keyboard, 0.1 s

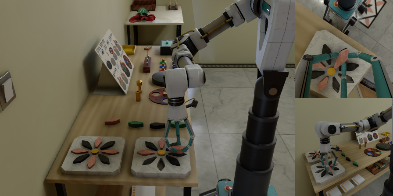R 106 729 943, 8 100 -1, -1 0 -100, 26, tips 0 -23 199, 15 9 199, -15 9 198. Camera 784, -1 47 88, 100 2 0

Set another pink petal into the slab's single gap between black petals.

> f2 x15 index 1 0 0 middle -1 1 1
